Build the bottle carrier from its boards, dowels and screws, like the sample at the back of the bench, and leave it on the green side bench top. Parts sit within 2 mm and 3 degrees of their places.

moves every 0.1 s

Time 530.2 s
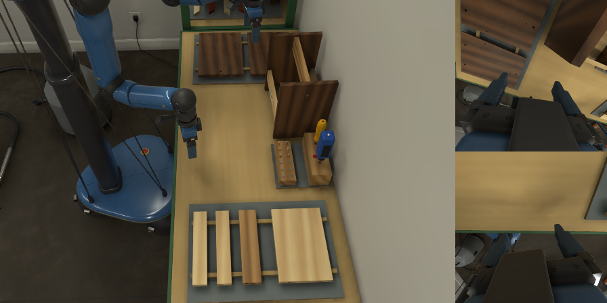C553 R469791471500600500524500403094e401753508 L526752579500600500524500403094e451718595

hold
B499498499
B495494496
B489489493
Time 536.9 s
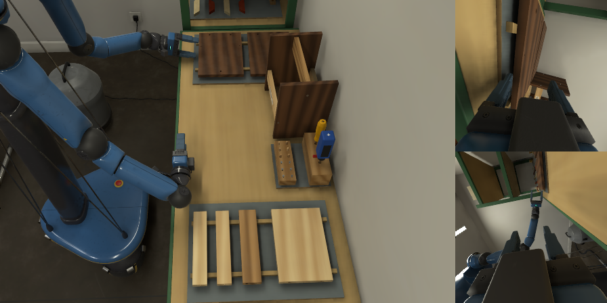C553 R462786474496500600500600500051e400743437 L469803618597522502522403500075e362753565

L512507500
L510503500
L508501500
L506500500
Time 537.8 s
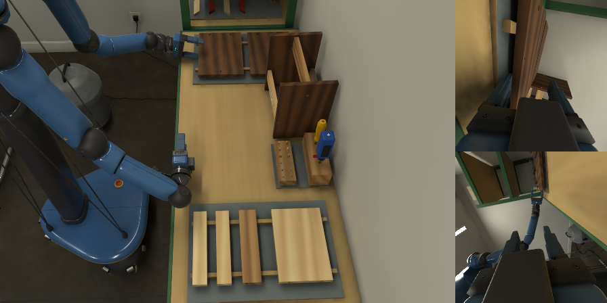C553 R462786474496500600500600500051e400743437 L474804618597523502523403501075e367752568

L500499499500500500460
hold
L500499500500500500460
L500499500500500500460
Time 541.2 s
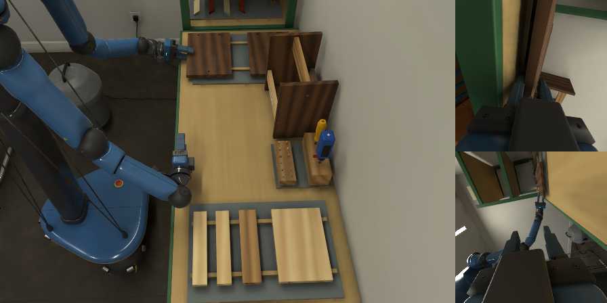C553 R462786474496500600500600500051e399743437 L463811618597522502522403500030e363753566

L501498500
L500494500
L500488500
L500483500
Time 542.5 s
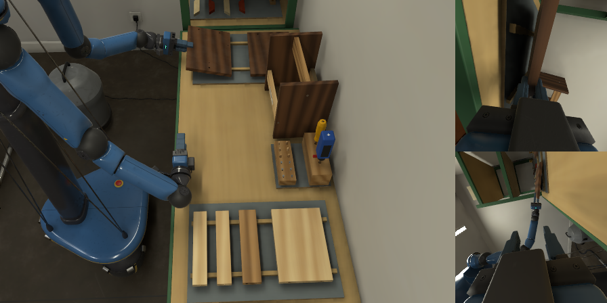C553 R462786474496500600500600500051e399744437 L464801618597523502522403501016e360753562

L499489496500502500500
L500484488499506498500
L503480478498510496500
L505480465497515495500
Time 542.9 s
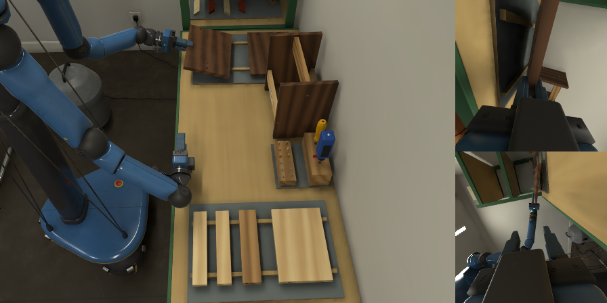C553 R462786474496500600500600500051e399744437 L464797614597524495524403500016e358753560

L506483453496520494500
L506488445496525494500
L505493441496527494500
L502495440496527494500
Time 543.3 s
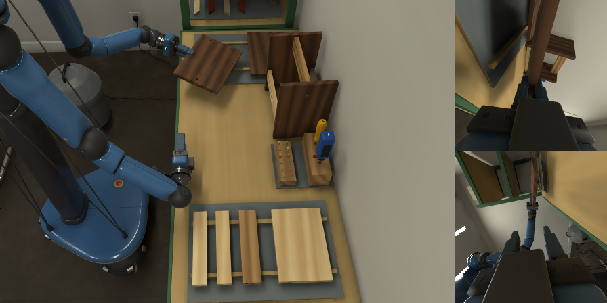C553 R462786474496500600500600500051e399744437 L466792590589517457518402498016e361753563

L500496440496527494500
L498495442496528494500
L495495443496528494500
L494495444497528494500
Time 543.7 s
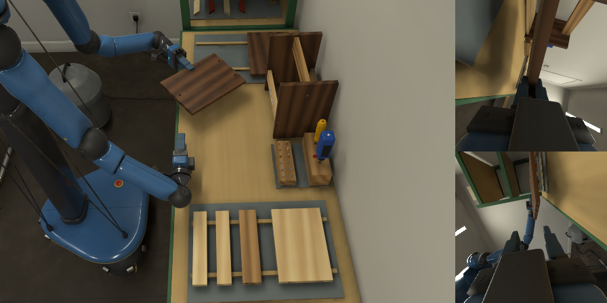C553 R462786474496500600500600500051e399744437 L466791564563510423510401496016e369752567

L493494445497528494500
L492492447496528495500
L492491450495526496500
L492490456496523497500
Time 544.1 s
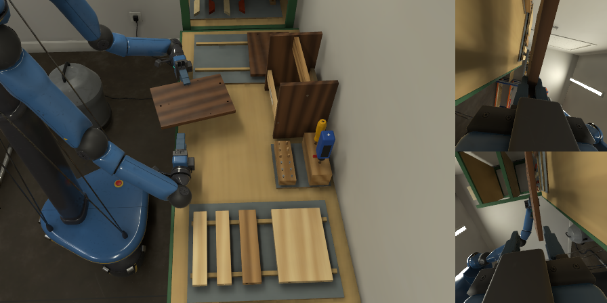C553 R462786474496500600500600500051e399744437 L463789544530505405504400496016e382749569

L493490464496519497500
L495492476496514498500
L496494485497508499500
L498495493498503499500
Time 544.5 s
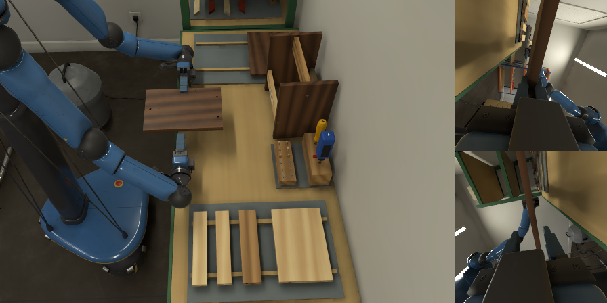C553 R462786474496500600500600500051e399744437 L460786530504502400500400498016e391746568

hold
L499497501497500500500
L499498500496500500500
hold
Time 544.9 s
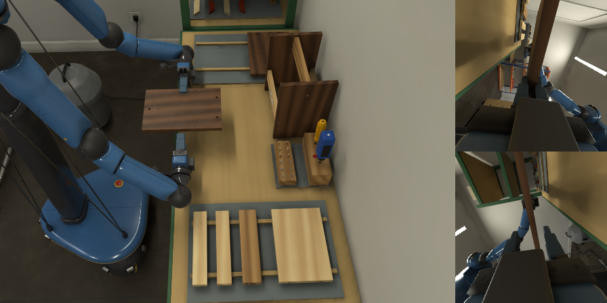C553 R462786474496500600500600500051e399743437 L460786529503501400500400499016e392745568

L499498500
hold
hold
hold
L499498500497500500500
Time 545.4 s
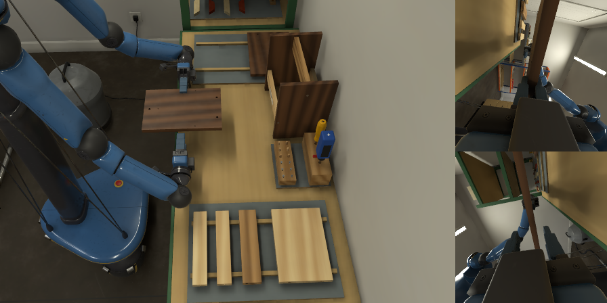C553 R462786474496500600500600500051e399743437 L460786529503500400500400500016e392745568

hold
hold
hold
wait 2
R499500504
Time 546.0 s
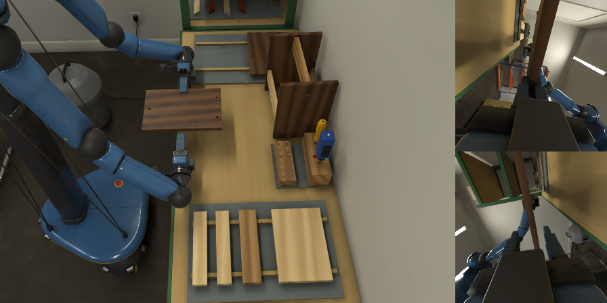C553 R462786474496500600500600500051e399743437 L460786529503500400500400500016e392745568

R499500509
R498501517501501500500
R498501522
R498501524
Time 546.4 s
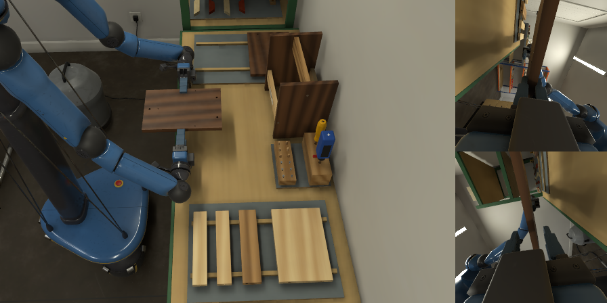C553 R461786479497499600500600501051e397745440 L460786529503500400500400500016e392745568

R498500523
R498500520
R498499517
R499499512
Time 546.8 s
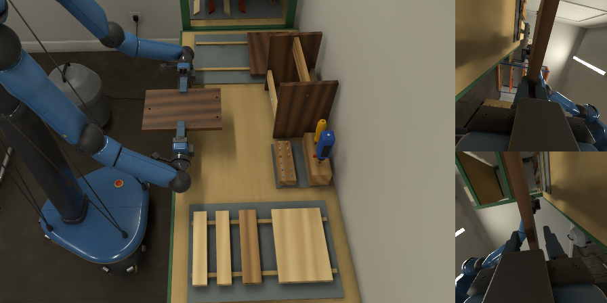C553 R461786490497499600500600501051e395746443 L460786529503500400500400500016e392745568

R499500507
R499500503
hold
hold
R500499500500500500460
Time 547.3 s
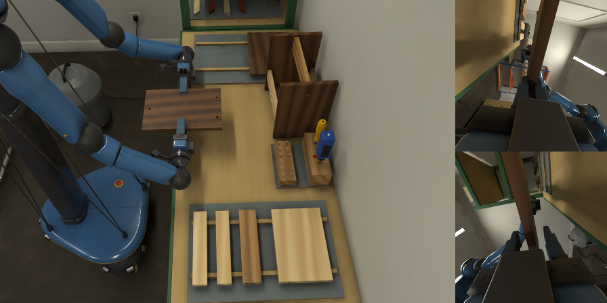C553 R461786492497499600500600501051e394747444 L460786529503500400500400500016e392745568

R500499500500500500460
R499499500500500499460
hold
R499500500500500500465
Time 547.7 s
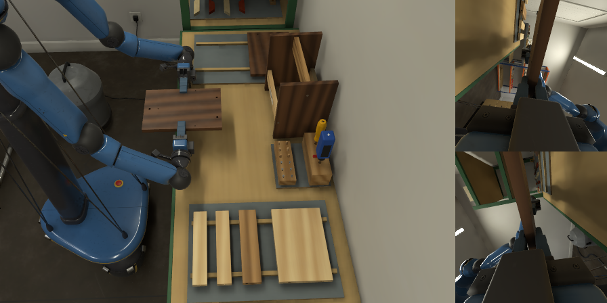C553 R461786492497499600501600501016e394747444 L460786529503500400500400500016e392745568

hold
hold
L499497499
hold
hold
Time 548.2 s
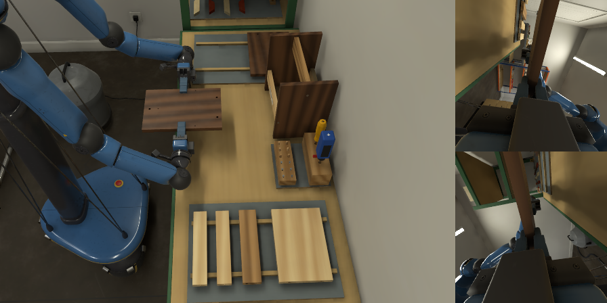C553 R461786492497499600500600501016e394747444 L460786529503500400500400500016e392745568

hold
hold
L499498499500500500529
hold
hold
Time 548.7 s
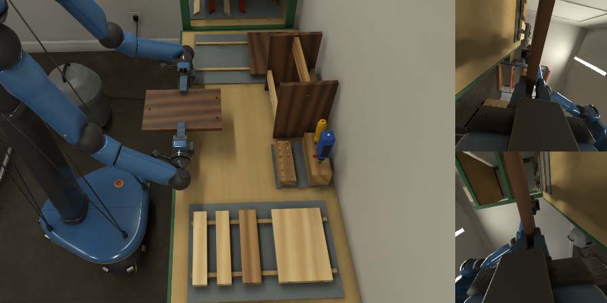C553 R461787492497501600500600499016e394747444 L460786529503501400500400499031e392746568

hold
hold
hold
L499500504
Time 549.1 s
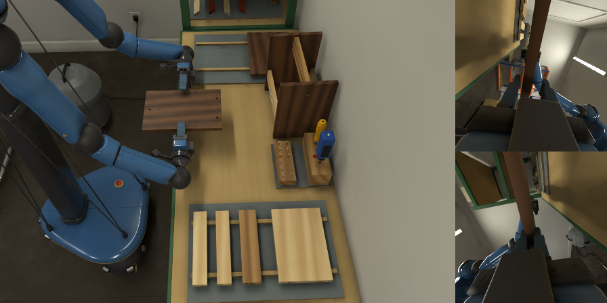C553 R461787492497501600500600499016e394747444 L460786529503500400500400500045e392746568

L499500510
L499499521
L498497534502498501500
R500498502501501501500 L497492544504495503460
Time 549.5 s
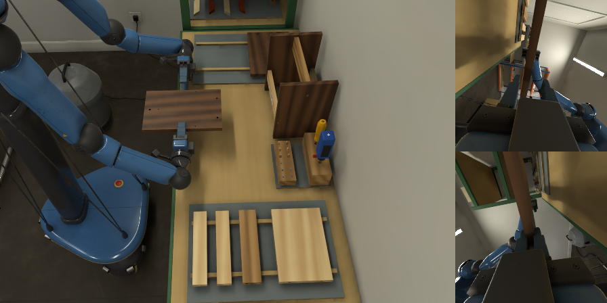C553 R461787492497501600500600499016e394747444 L460785540505502400501400498045e392745572

R502498505499502503500 L495486550506491505460
R504498509495504505500 L494479551508486506460
R506497514491507507500 L492474547509483506500
R507495518488510509500 L491468543509480505465
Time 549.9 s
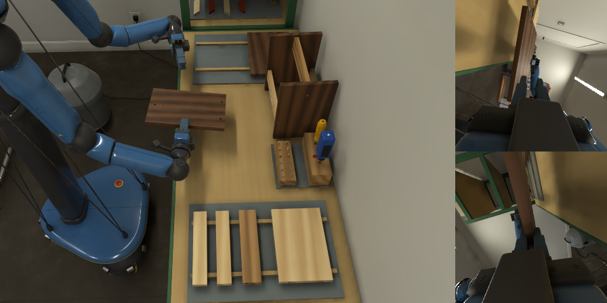C553 R464787497505516599490598485016e388749446 L457775562526516405512402487013e380749573

R510491522485514511500 L489464543509478503500
R512485524484518512500 L489464543510477502500
R512480523485521511500 L490468539510479501500
R512478521487523509500 L491474531509483500500
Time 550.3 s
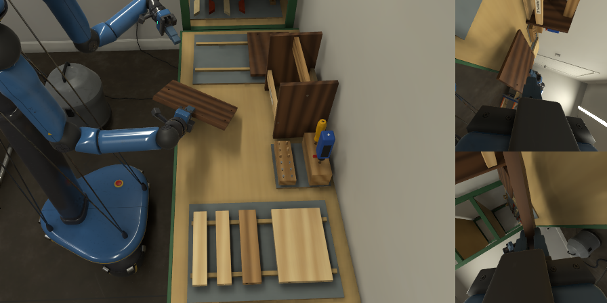C553 R469781507528545585465587466016e374752450 L453761580554531422520405477000e367752569

R514478517490524507500 L494482521507488499500
R516479513492526505500 L497489512504493499500
R519483510494527503500 L499495505
R522489508495528501500
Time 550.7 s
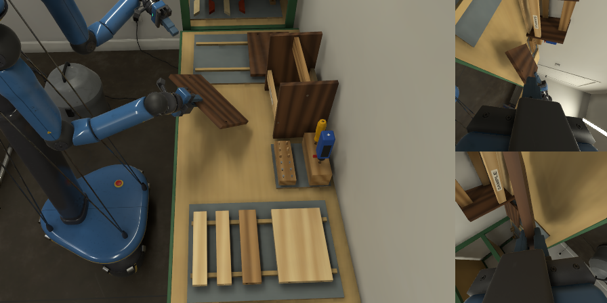C553 R477775512555560559444578472016e369753453 L452757585561534429522406474000e364753567

R525497505496528499500
R528504504496528496500 L499500500500500500500
R529515503495528494500
R528522502495525493500
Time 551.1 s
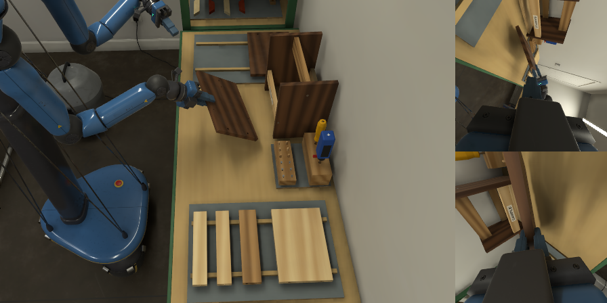C553 R489779513577560523440580491016e375752458 L452757585561534429522406474000e364753567

R524527502496520493500
R518527503496515494500
R510523502497508496500
R505517501498503497500
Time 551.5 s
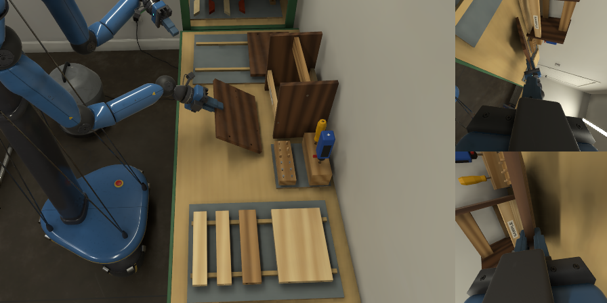C553 R497791514583556504444583498016e382749465 L452757585561534429522406474000e364753567

R502510499499502498500
R500503499500501498540
R499501498500500499540
R499501499500500500540 L500499500
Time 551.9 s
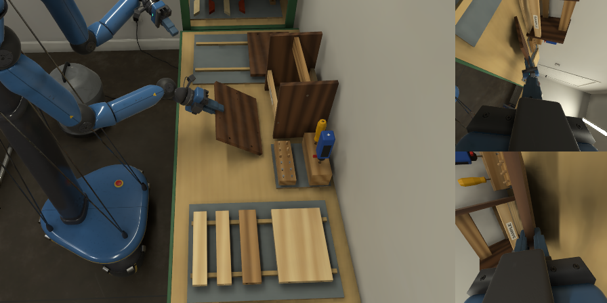C553 R497793514584554503446584498016e383749466 L451757585561534429522406474000e364753567

R500500499500500500540
R500500499500500500540
R500500499500500500529
hold
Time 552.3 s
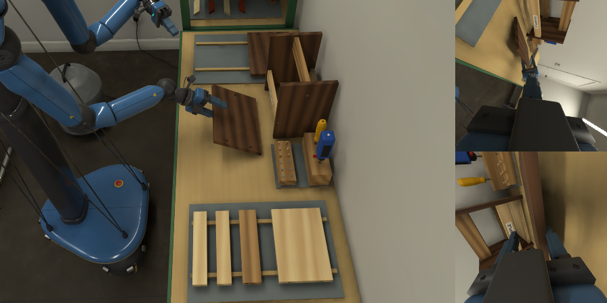C553 R497793514584555503446584498056e383749466 L452757585561534429522406474000e364753567

hold
R499500500
R498503500
R497508500500500501500
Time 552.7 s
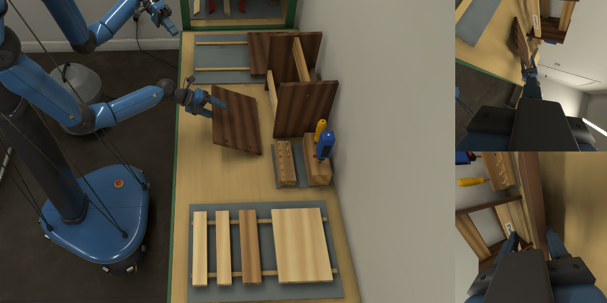C553 R496794514584555503445584498058e383749466 L452757585561534429522406474000e364753567

R495513500500500502500
R494518500500500502500
R493522500500500502500
R493523499
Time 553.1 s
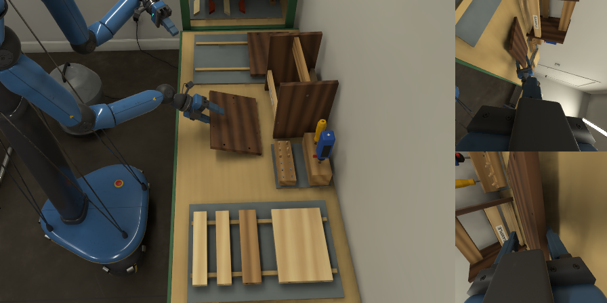C553 R494803514582557503443582498058e383749467 L452757585561534429522406474000e364753567

R493520500
R493516500
R492511500
R489507499
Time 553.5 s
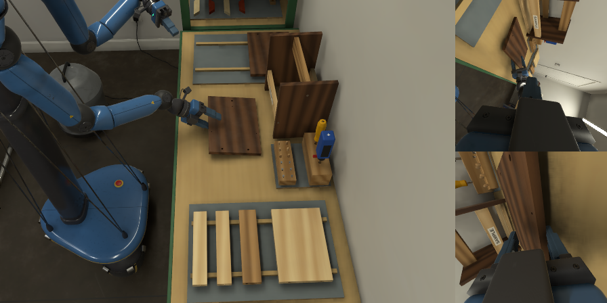C553 R490810514582557503443582498058e383749467 L452757585561534429522406474000e364753567

R487503499
R487500499
R488499499
R490499500
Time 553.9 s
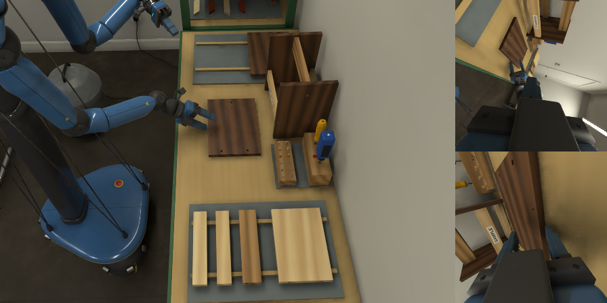C553 R486810514582557503443582498058e379750465 L452757585561534429522406474000e364753567

R493500500
R496501499
hold
hold
hold
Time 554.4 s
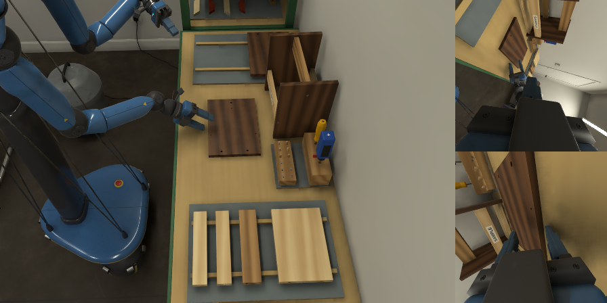C553 R484810513582557503443582498058e377751464 L452757585561534429522406474000e364753567

R499496500
R497492500
R496487499498499500500
R497482498496497500460
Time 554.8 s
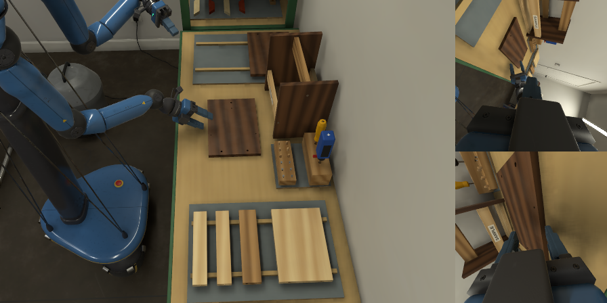C553 R483807513582557503443582497058e375751463 L452757585561534429522406474000e364753567

R499477495491493501500
R502474493487489501500
R506475491483484501500
R509478490479481501500
